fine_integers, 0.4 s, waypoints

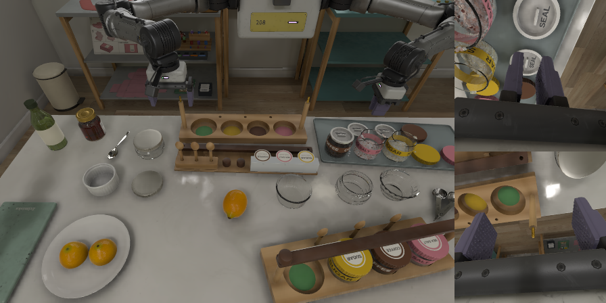R 518 -344 194, 0 0 -100, 0 -100 0, 94. L 453 293 109, 0 0 -100, -100 8 0, 19. Base. Camera 1133 -179 646, -68 -1 -74, -1 100 -1
51830,-34358,19362,31415,-5,7,9400,45308,29316,10889,-21311,23057,-36,1886,0,0,0

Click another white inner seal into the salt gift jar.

51816,-34403,19362,31411,-4,5,9400,44694,26902,4266,-21460,23020,71,1886,-8,10,-3
